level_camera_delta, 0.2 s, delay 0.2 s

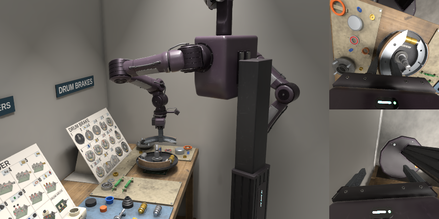R 447 775 1501, 1 100 1, 3 1 -100, 110. L -30 512 1453, 0 100 0, -6 0 -100, 32. Base. Camera 1502, 0 24 97, 100 2 0

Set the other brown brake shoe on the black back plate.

R500500500 L500530508500521500490 B500500500
